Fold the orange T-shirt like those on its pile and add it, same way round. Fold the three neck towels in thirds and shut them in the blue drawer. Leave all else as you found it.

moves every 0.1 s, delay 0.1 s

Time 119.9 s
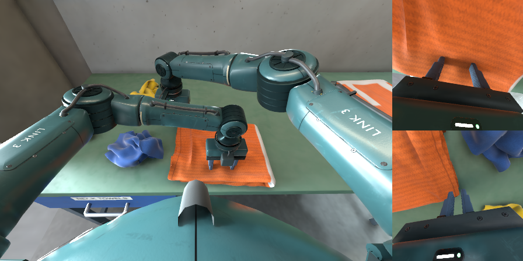C547 R481605357500600500400500506022e538535312 L521616315500600500600500500060e446552314 E500548

R521495500500499500514e522490504 L500485498
R530496499500498500500e532489504 L500482498
R537497499500498500513e538490503 L500482497
R540498499500498500500e539490501 L500485495
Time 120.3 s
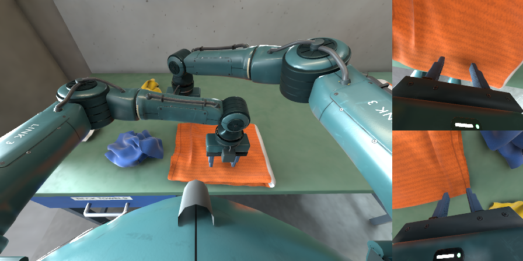C547 R494603357500600500400500504049e553530313 L521609314500600500600500500060e445548314 E500548

R540498499500498500508 L501488495
R541499498 L501490495
R540500498500499500500 L502492494
R534500499500498500500 L501494494
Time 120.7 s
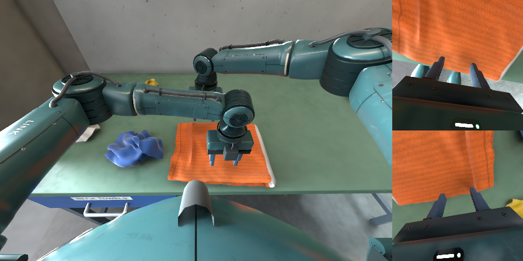C547 R509602356499600501400499502057e566528312 L521604312500600500600500500060e445546315 E500548

R529499499499498500507e523496495 L501495495499500500504
R521500499e515496496 L501497497
R515500499 L501498498
R508501500
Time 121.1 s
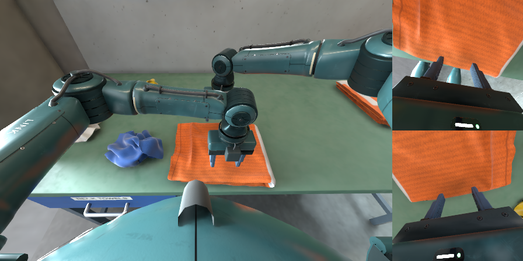C547 R521602355499600500400499500064e578527310 L521603310500600500600500500064e446545315 E500548

R503500500
hold
R500500500
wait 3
B500497500
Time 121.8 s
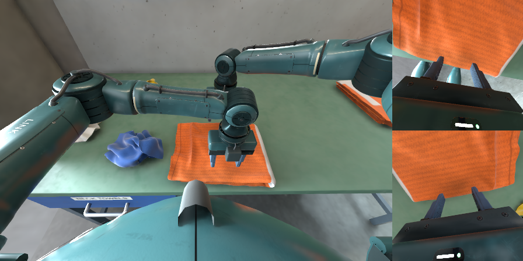C547 R522602355499600500400499500064e578527310 L521602310500600500600500500064e446545315 E500548

B500491500
B500484500
B500478500
B500473500
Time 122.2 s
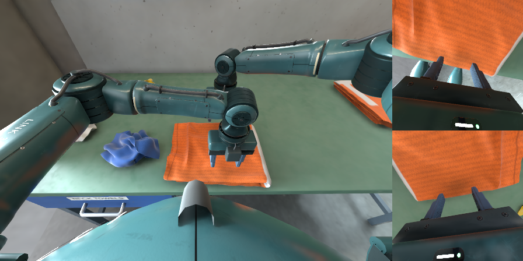C547 R522602355499600500400499500064e578527310 L522602310500600500600500500064e446545315 E500548

B501470501
B501467501
B500466500
B500466500
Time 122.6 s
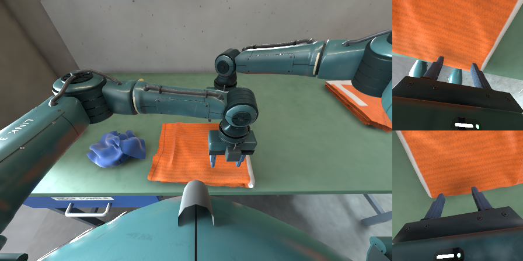C547 R522602355499600500400499500064e576527309 L522603309500600500600500500064e444545314 E500548

B500466501
B500468501
B500472500
B501477500
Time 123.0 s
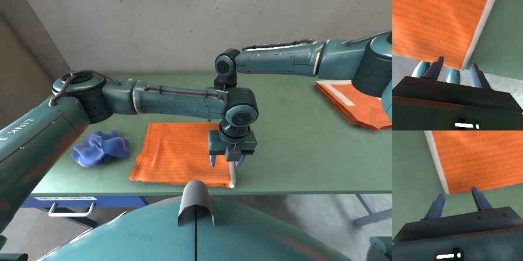C547 R521602355499600500400499500064e576527310 L521603309500600500600500500064e444545315 E500548

L499500500 B501482500
B500488500
B500494500
hold
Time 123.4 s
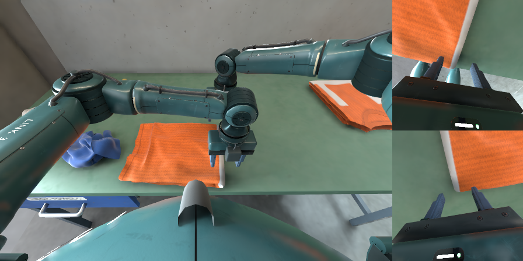C547 R521602355499600500400499500064e577527310 L521603309500600500600500500064e446545315 E500548

hold
hold
hold
R500502498500500501500 L500502500500500501500
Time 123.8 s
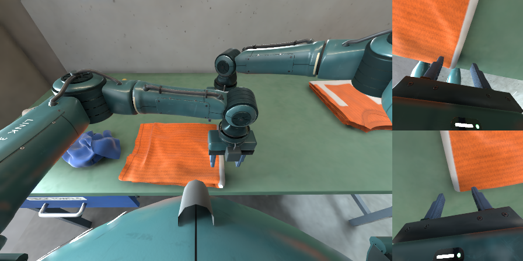C547 R522602355499600500400499500064e578527310 L521602310500600500600500500064e446545315 E500548

R501505497 L500505499
R502508495500501502500 L500507499500501502500
R502510494500501503495 L500509499500501503494
R502513492500502504500 L500512498500501505500
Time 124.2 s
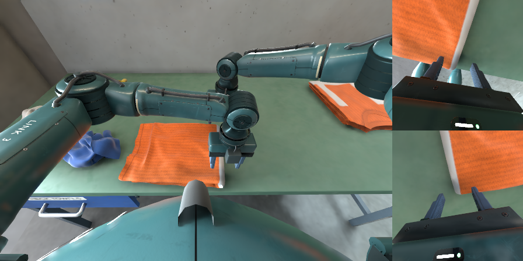C547 R522605354497600500400497501064e580528309 L521605309498600500600502499064e447546314 E500548

R502516491500502505500 L499515498500502506500
R502517493500502505500 L499516498500502506500
R501518496500502505500 L499517499500502505500
R500516498 L499515499500501503500
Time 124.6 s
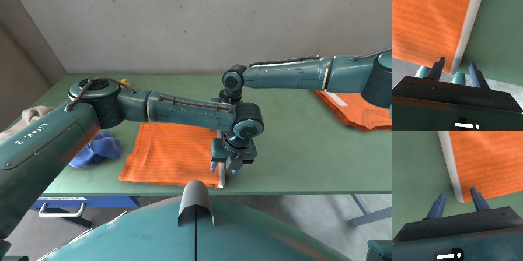C547 R523613350489599500401489504059e586533308 L521612308489599500599511496058e453549313 E500548

R499514499500500501491 L499513499500500501492
R499510500 L499510500
R499507500e497500501 L499507501
R499503500 L499504501
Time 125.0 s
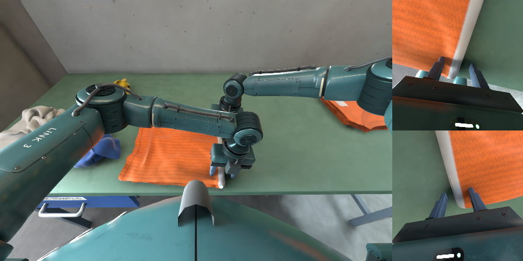C547 R522617350488599500401488504050e585535308 L521617308488599500599512496058e453551313 E500548

hold
R500500500
hold
hold
hold
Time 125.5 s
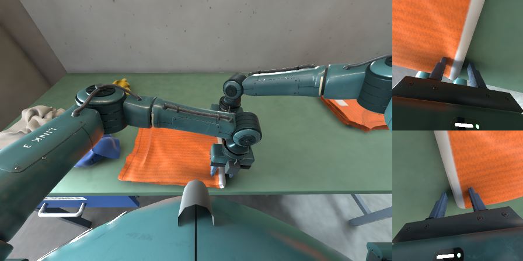C547 R522617350488599500401488504050e585534308 L520617308488599500599512496050e453551313 E500548

R500501500
R500502500 L500501500
R500502500 L500502500
R500502500 L500503500
R500502500 L500503500
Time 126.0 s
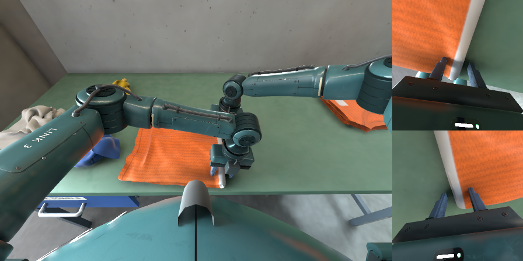C547 R522618350488599500401488504050e585535308 L520617309488599500599512496050e453551313 E500548

L500503499
R500501500
R499502500
R499502500500500500495 L500502500500500500495
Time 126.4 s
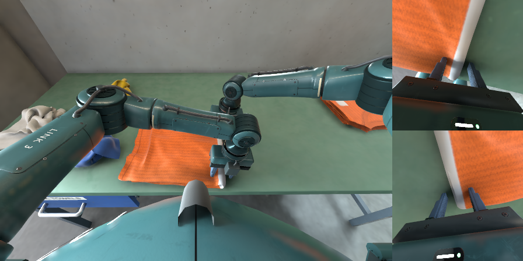C547 R522618350488599500401488504050e585535308 L520618308487599500599512496050e453552313 E500548

R498501500 L499502500
R498501500500500500493 L498501500500500499493
R498501500 L497501500
R498501500500500500495 L498502500500500500495
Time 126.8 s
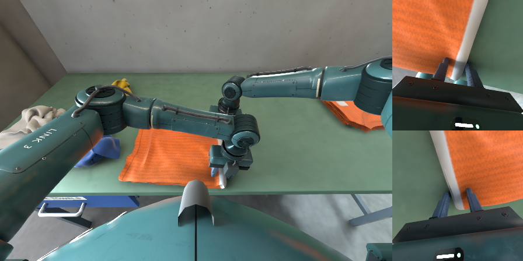C547 R521618350488599500401488504040e584535308 L519618308488599500599512496040e452552313 E500548

R498502500 L498502500
R498502500500500500495 L498502500500500500494
R498502500 L498502500
R498502500500500499494 L498502500500500499495
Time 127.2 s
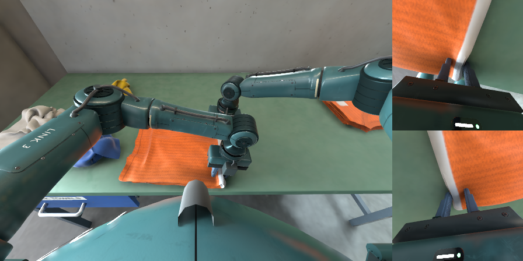C547 R520618350487599500401487504030e584536309 L519618309487599500599513496030e452551313 E500548

R497502500 L498502500
R497502500500500500495 L498502500500500499494
R498502500 L497502500
R498502500499500500494 L497502500499500500494
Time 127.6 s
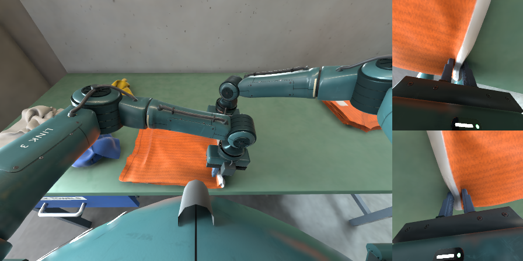C547 R519618350488599501401488504021e583536309 L518618309488599501599512496021e450551313 E500548

R497502500 L497501500
R496503500500500500492 L496502500500500500492
R495502500500500500492 L495502500500500500492
R496502500 L495502500500500500495
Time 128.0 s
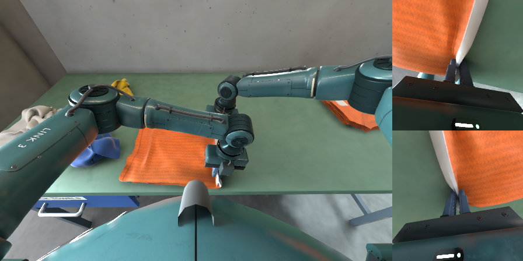C547 R518618350487599500401487504008e582536309 L517617309488599500599512496010e449551314 E500548

L497502500500500500495
hold
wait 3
R499497500 L498498501500500501500
R498491500500499500500 L497493501
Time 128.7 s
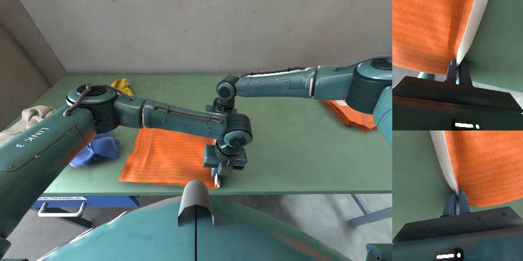C547 R517618350488599500401488504008e581536310 L516617308488599500599512496008e448551314 E500548

R497483501500499501500 L497486501500500501500
R496476501 L496479500499500502500
R495469500e500483499 L496472500499500500500
R493465500500500499500e497479499 L494467500500500499500
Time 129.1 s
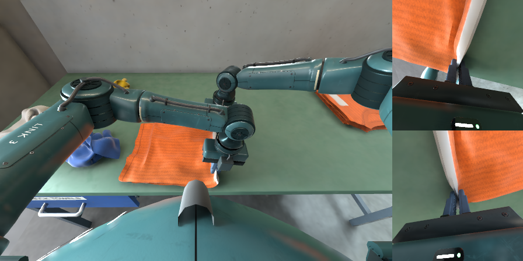C547 R516608350487599500401487503008e582531309 L514608308486599499599514496007e447547314 E500548

R490462500500500498500e493480500 L493464501500500498500
R489463500500500498500e491481500 L492463501500500498500
R490464501500500498500e490482500 L492463501500500498500
R491464501500500498500e488481500 L492464501
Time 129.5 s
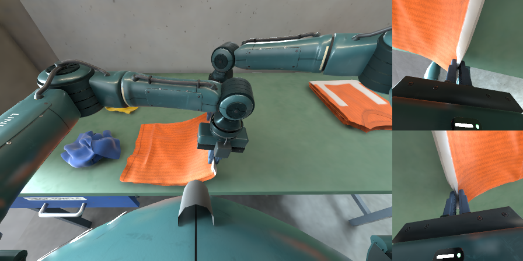C547 R512594350489599500401489503008e579525309 L511595309489599500599511496007e443541315 E500548

R491464500500500498500 L492464501500500498500
R492464500500500498500 L491464501
R494463500500501499500 L491463501500501499500e489469497
R496463500500503500500 L491463501500503500500e491464495
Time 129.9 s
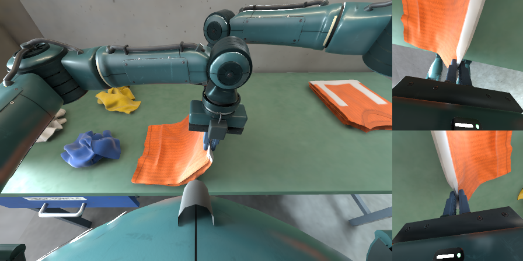C547 R508576351492600500400492504008e575515308 L507577309492600500600508495007e437529314 E500548

R498463500500505500500 L491463501500505501500e492468494
R498463499500506501500 L491464501500506501500e493470493
R498463499500506501500 L491463501500506501500e493467491
R498464500500505501500 L491464501500505501500e493465488
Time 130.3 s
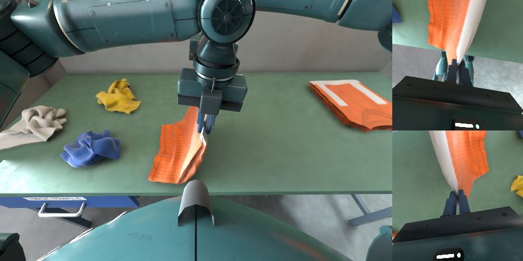C547 R508560351492600501401492512008e573508306 L503560310491600501599509487007e433515311 E500548

R498464500500506501500 L490464501500506501500e493468487
R499464500500507501500 L489464501500507501500e492468485
R499467499500507501500 L488466502500507502500e492467482
R499470499501508502500 L487470502500508502500e492473484
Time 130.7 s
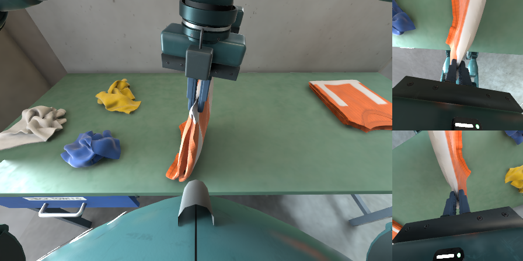C547 R507546351490600502403490521008e571503304 L499546310490600502597510479007e430504307 E500548

R501476499501511503500 L488477502501511503500e493480487
R503484498502513503500 L489484503502513504500e495483488
R505488497502514503500 L490487504502514504500e495484487
R506488496502514504500 L489488504502514504500e494485487
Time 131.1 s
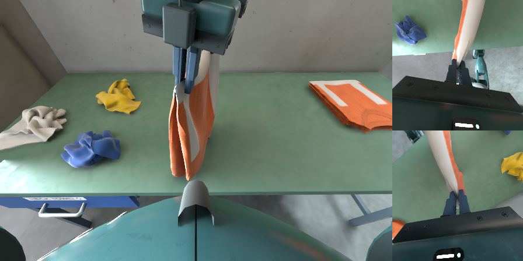C547 R508537350487599507409485539008e573497300 L493536311486599506591515461007e427492299 E500548

R507488495502514504500 L488489504503514504500e493485486
R508489494502514503500 L488489505503514503500e492487487
R509490493502514503500 L488489506502515503500e492491490
R509490493502514504500 L488490506502515504500e493492491
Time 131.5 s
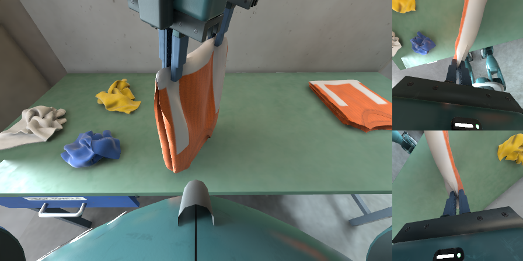C547 R511532348484598513419480555008e578495297 L489532313484598513581520445007e424488295 E500548

R509491493502514504500 L489491506502514504500e494491490
R508491492502513503500 L491491506502514504500e494494492
R507492492502513503500 L492492506502514504500
R506493492502514503500 L492493507503514504500
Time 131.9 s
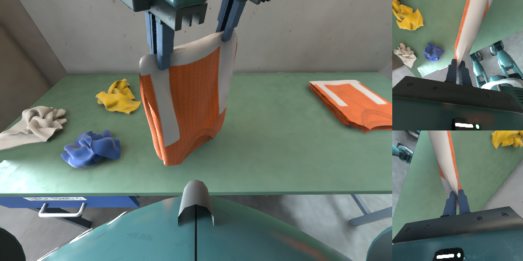C547 R514528344482596520433474569008e584492292 L484528316482596519566527430007e421485291 E500548

R505494492503514503500 L493494507503514503500
R504493492503514502500e506490487 L494494507503514502500
R504493492503514501500e504489487 L495494507503514501500
R504494492503514501500e504490488 L495494507503514501500
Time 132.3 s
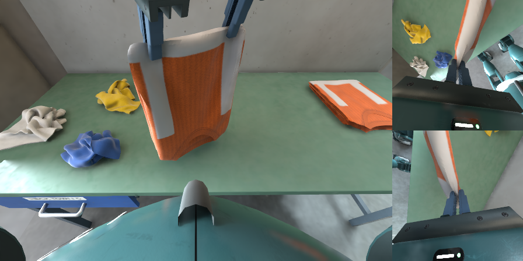C547 R517525340485595529453468582008e588488286 L481525320484595528547532418007e417486290 E500548

R504495491503514501500 L495494508504514501500
R504495490503514501500 L496495509504514501500
R503495490503514501500 L496495509503515501500
R503495490503514501500 L496495509503514501500
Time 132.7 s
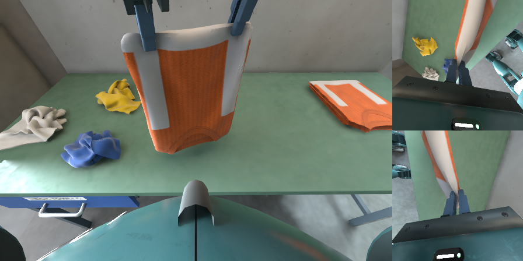C547 R518523337489593535469463588008e589485282 L480523323489593535530537412007e414487290 E500548

R503496490503513501500 L497496509503513502500
R503497490503512501500 L498497509503512502500
R502498492502510501500e498491490 L499498508503511501500
R501498493502509501500 L499498506502509500500
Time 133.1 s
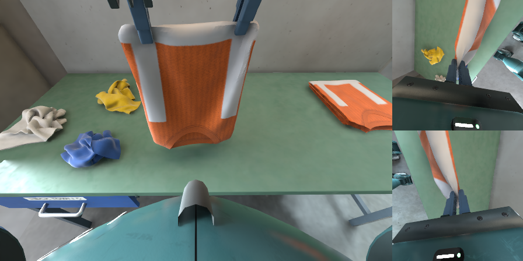C547 R519522332495591541489458590008e589481277 L478522327495591541511542410007e409491291 E500548

R500498494501507500500 L499499505502507500500
R501499495501506500500 L500499505502506501500
R501499497501505500500 L500499504501505501500
R501499497501503500500 L500499502500503500500e498499497
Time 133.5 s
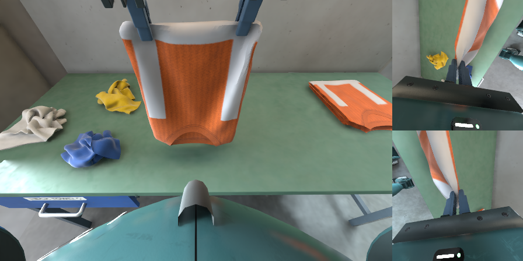C547 R520522330499590543497457590008e589479275 L478521329498590544502544410007e408492291 E500548

hold
R500500499
hold
hold
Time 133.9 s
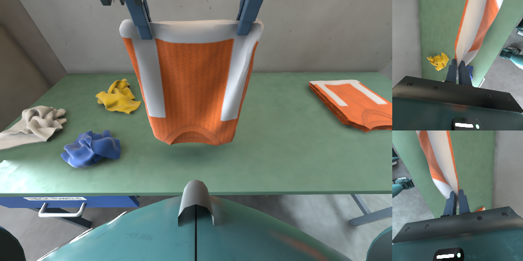C547 R520521330500590544498456590008e588478274 L478521329499590543501543410007e408491290 E500548

hold
L500500500
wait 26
B500498500
B501495500
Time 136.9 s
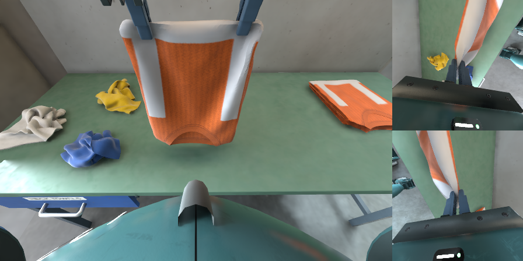C547 R520521330500590544498456590008e589478274 L478521329499590543501543410007e408491290 E500548

B501493500
B501492500
B501490500
B502488500
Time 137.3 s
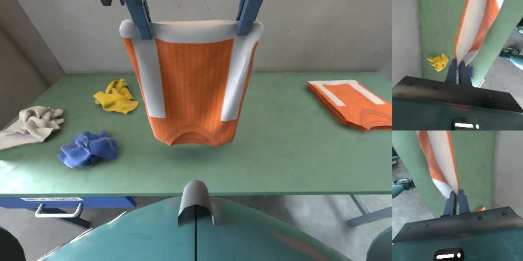C547 R520521330500590544498456590008e588478274 L478521329499590543501543410007e407491290 E500548

B502486500
B502485500
B502483500
B503481500
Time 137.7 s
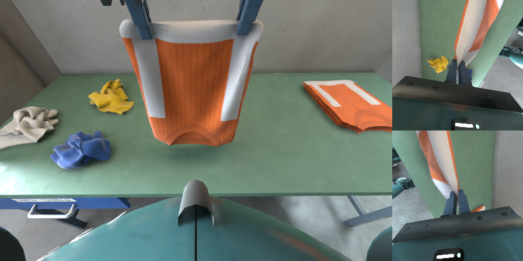C547 R520521330500590544498456590008e589478274 L478521329499590543501543410007e408491290 E500548

B503479500
B503478500
B503476501
B503475501
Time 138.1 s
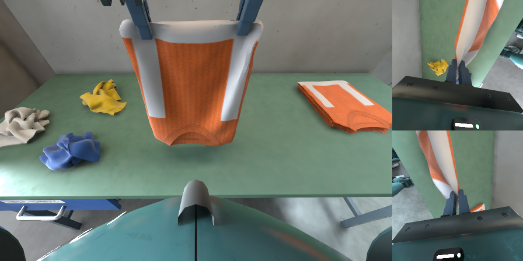C547 R520521330500590544498456590008e587478274 L478521329499590543501543410007e406491290 E500548

B503473500
B504472500
B504470500
B504469500
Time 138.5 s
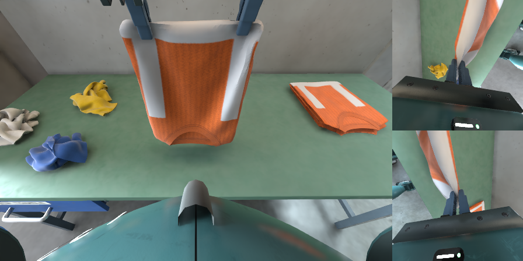C547 R520521330500590544498456590008e589478274 L478521329499590543501543410007e408491290 E500548

B504468500
B505467500
B505466500
B505464500
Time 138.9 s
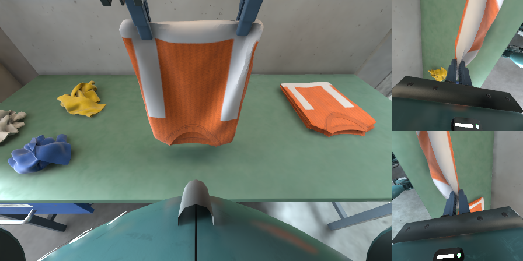C547 R520521330500590544498456590008e589478274 L478521329499590543501543410007e408491290 E500548

B504464501
B505464501
B505463500
B505462500
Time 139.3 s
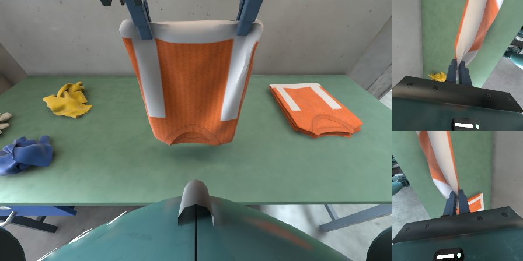C547 R520521330500590544498456590008e589478274 L478521329499590543501543410007e408491290 E500548

B505460500
B505460500
B505460500
B506460500
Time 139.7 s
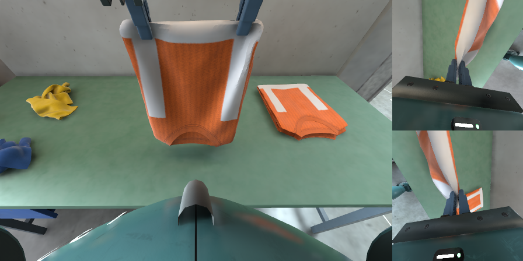C547 R520521330500590544498456590008e588478274 L478521329499590543501543410007e408491290 E500548

B506460500
B505459501
B505459501
B506459500
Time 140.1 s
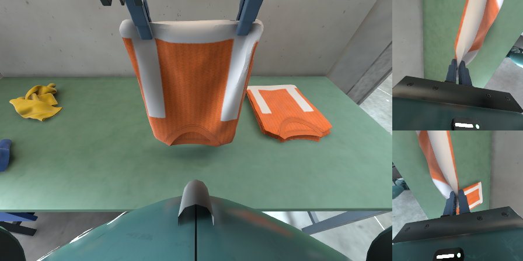C547 R520521330500590544498456590008e586478274 L478521329499590543501543410007e406491290 E500548

B506459500
B505459500
B505460500
B505461500
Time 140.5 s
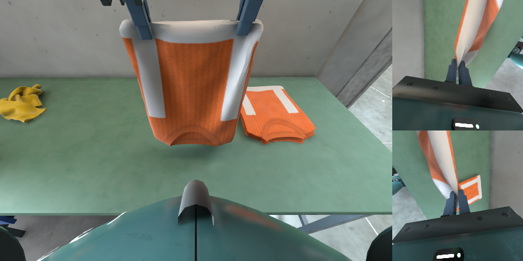C547 R520521330500590544498456590008e586478274 L478521329499590543501543410007e405491290 E500548

B505461501
B505461501
B505461500
B505463500
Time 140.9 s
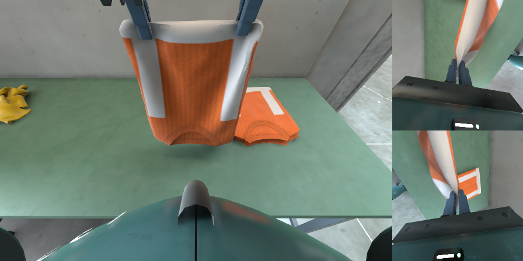C547 R520521330500590544498456590008e586478274 L478521329499590543501543410007e406491290 E500548

B505464500
B505465500
B505465500
B505466500
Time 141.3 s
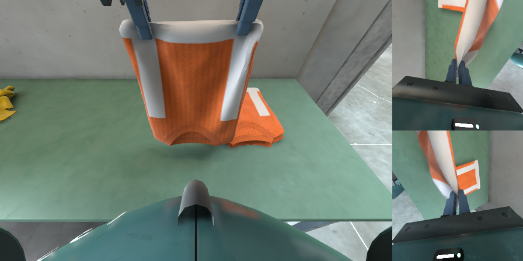C547 R520521330500590544498456590008e587478274 L478521329499590543501543410007e406491290 E500548

B504468500
B504469500
B504470501
B504471501
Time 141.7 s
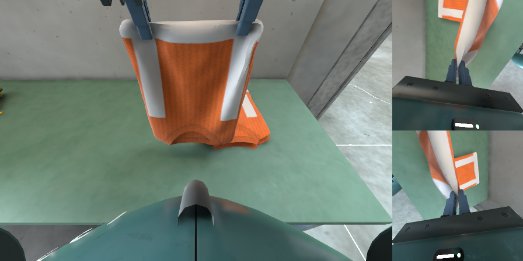C547 R520521330500590544498456590008e588478275 L478521329499590543501543410007e408491290 E500548

B503473500
B503474500
B503475500
B503477500
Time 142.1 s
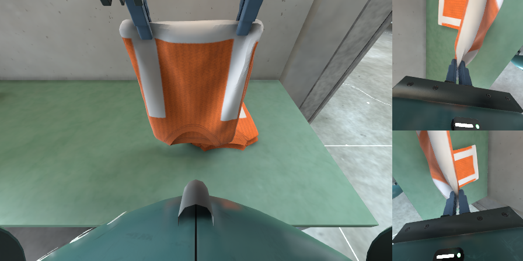C547 R520521330500590544498456590008e587478274 L478521329499590543501543410007e406491290 E500548

B503479500
B503480500
B503482500
B502484500
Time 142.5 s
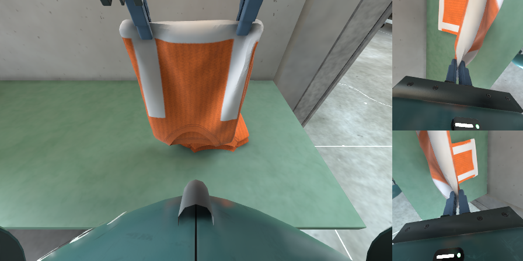C547 R520521330500590544498456590008e587478274 L478521329499590543501543410007e407491290 E500548

B502486500
B502487500
B501489500
B501491500
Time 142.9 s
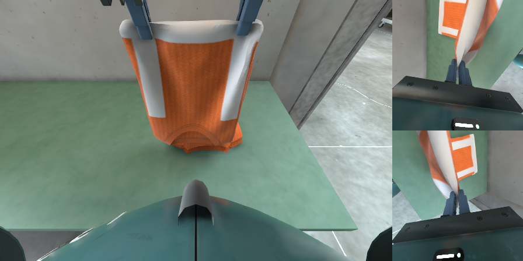C547 R520521330500590544498456590008e588478274 L478521329499590543501543410007e407491290 E500548

B501493500
B501495500
B500497500
hold
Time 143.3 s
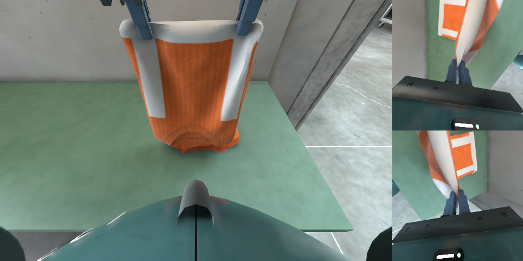C547 R520521330500590544498456590008e588478274 L478521329499590543501543410007e408491290 E500548

hold
hold
hold
hold
hold
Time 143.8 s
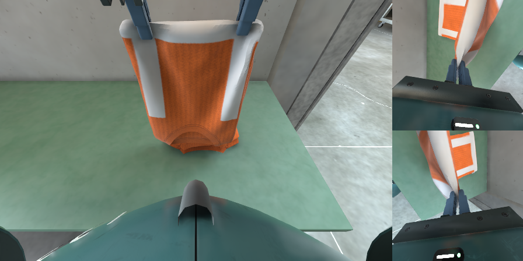C547 R520521330500590544498456590008e588478274 L478521329499590543501543410007e408491290 E500548

hold
R503501500 L502501500
R506503500 L505503500
R509505502 L509505500
R510506503500499500500 L511507501500499500500
